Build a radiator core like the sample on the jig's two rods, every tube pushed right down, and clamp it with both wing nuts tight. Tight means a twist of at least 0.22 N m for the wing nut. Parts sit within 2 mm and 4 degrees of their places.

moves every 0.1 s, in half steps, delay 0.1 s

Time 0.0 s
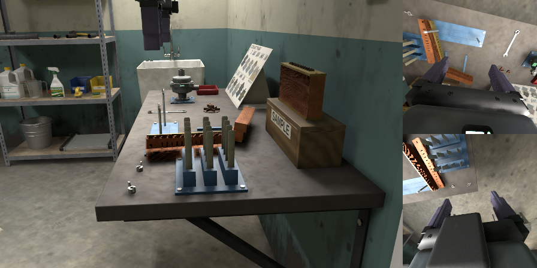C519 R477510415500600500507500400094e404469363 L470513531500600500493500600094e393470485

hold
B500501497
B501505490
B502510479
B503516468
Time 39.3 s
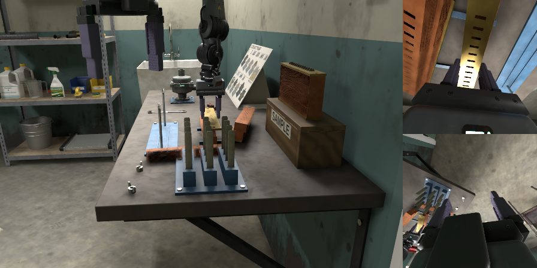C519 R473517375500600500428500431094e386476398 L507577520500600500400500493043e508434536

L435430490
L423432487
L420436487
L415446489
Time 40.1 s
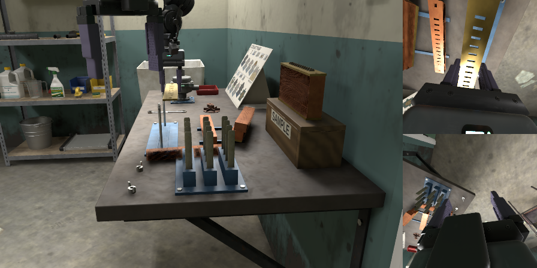C519 R473517375500600500428500431094e386476398 L472552515500600500400500493043e507419546

L467498496
L484498499
hold
hold
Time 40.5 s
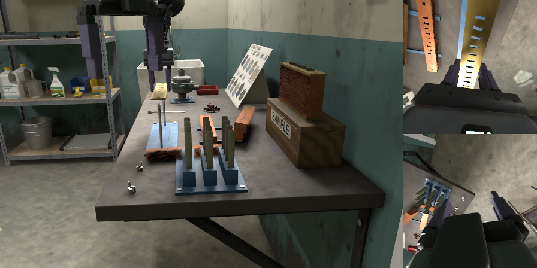C519 R473517375500600500428500431094e386476398 L465552514500600500400500493043e506422546

L501500498
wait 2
L500506500
L500512500
L500514500
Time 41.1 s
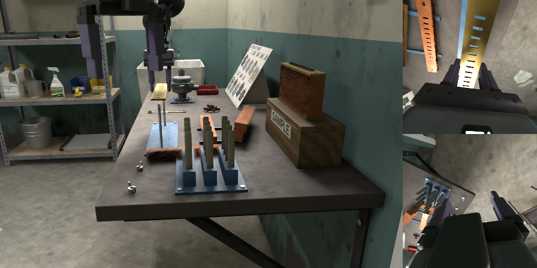C519 R473517375500600500428500431094e386476398 L466552514500600500400500493043e506423546

L500514500
L500512500
L500510500
hold
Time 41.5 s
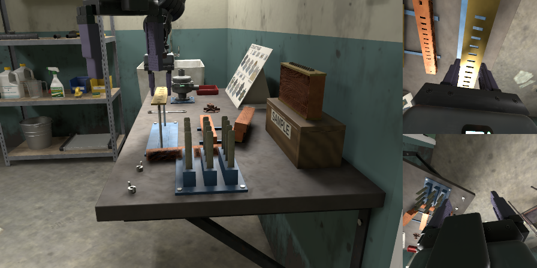C519 R473517375500600500428500431094e386476398 L466555514500600500400500493043e506425545

hold
hold
L499508502495500492500e499512494
L496516502491500487500
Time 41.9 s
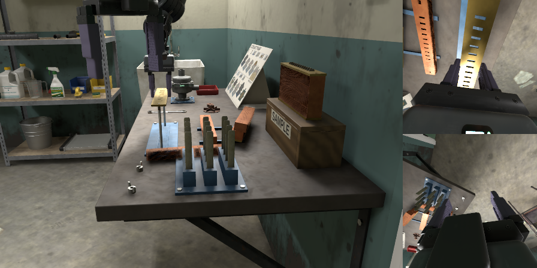C519 R473517375500600500428500431094e386476398 L466556514500600500400500493043e506426545

L495526504
L495540504503500499500
L498558503506500506500
L499570502507500511500
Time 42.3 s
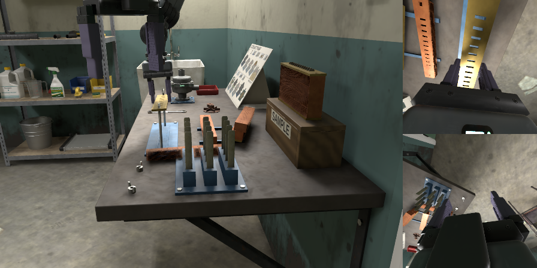C519 R473517374500600500428500431094e386476398 L466562514506600497400506493043e504432542

L500574500506502509500
L500574500
L500574500
L500568500500500500500
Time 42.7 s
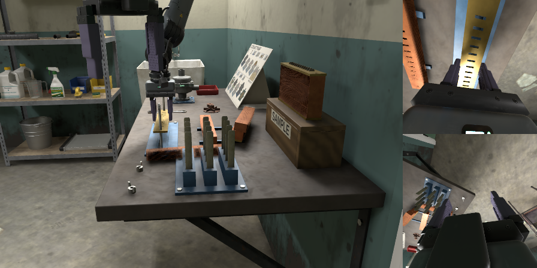C519 R473517375500600500428500431094e386476398 L466579514500600500400500493043e501444536

L500544500
L499520502500500500511
L500506500
hold
